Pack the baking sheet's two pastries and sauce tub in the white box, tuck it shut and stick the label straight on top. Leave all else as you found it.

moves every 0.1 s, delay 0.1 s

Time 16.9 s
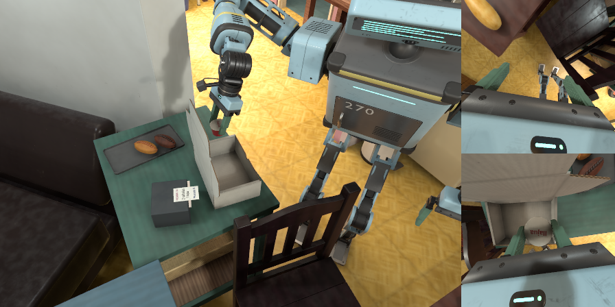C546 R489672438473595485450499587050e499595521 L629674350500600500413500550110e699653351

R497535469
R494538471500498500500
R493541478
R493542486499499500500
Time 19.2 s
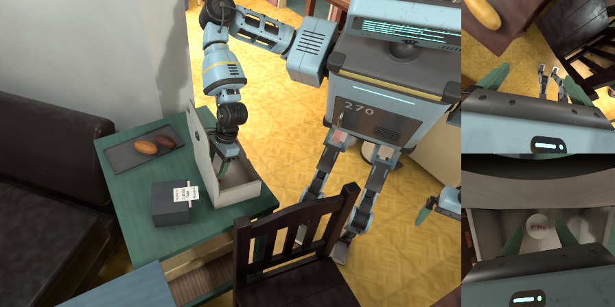C546 R487700423474595483447500585063e489602492 L629675350500600500413500550110e699653351

R502467521500504498500
R498476531501507498500e507499542
R496485538501508498500e508504544
R495490540501509497500e513497541
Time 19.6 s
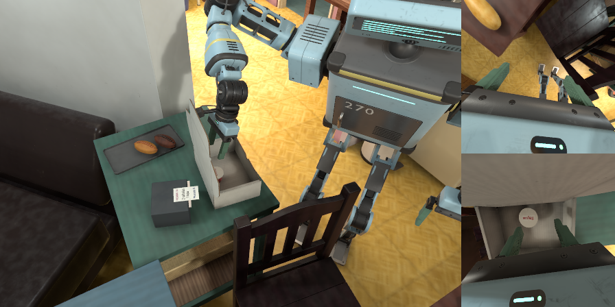C546 R487687434475596486454501589063e492599508 L629675350500600500413500550110e699653351

R494493541501510497500e521481532
R492494544501510497500e527475529
R490492548501511497500e530477531
R485490549501512497500
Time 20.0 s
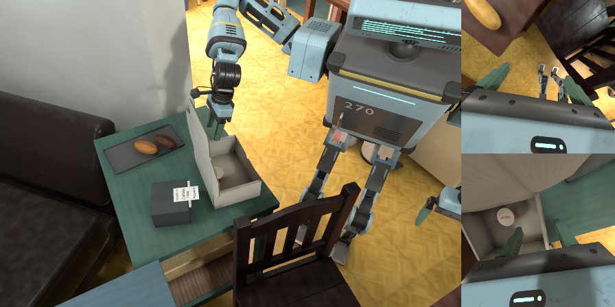C546 R484684453478597489467503594063e501594524 L630675350500600500413500550110e699653351

R477489545501513497500
R469489538501513496500
R462488530501512496500
R456489523501512497500
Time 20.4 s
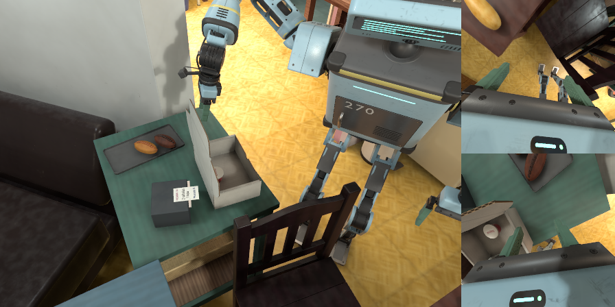C546 R473679471481598493486504599063e512588535 L630675350500600500413500550110e699653351

R451491516501512497500
R449495509501512497500
R448500501501513497500
R451506495501512497500e471521475
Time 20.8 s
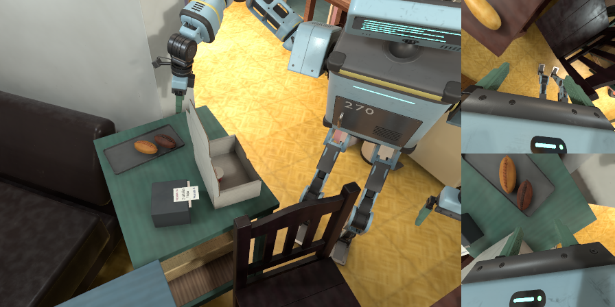C546 R452676477486599497504503600063e508593534 L630675350500600500413500550110e699653351

R457512489501511497500e471523471
R464516484501511498500e473527472
R472518482500510498500
R479517483500508499500
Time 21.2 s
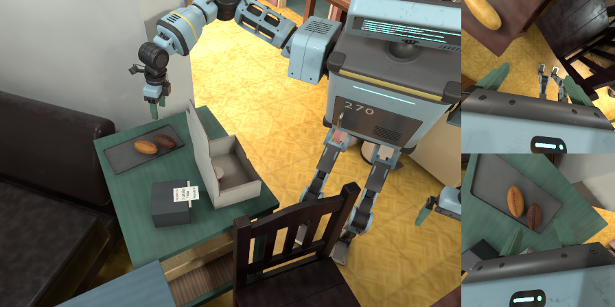C546 R434681472491600500521502598063e495604523 L629675350500600500413500550110e699653351

R482517483500507499500
R483517482500507499500
R483518481500507499500
R485518480500507499500
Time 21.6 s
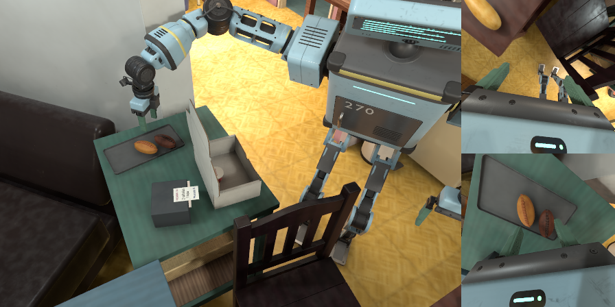C546 R426688464494600501532501595063e489611510 L629675350500600500413500550110e699653351

R488515484500505499500
R492510489500503499500
R496504495500502500500
hold
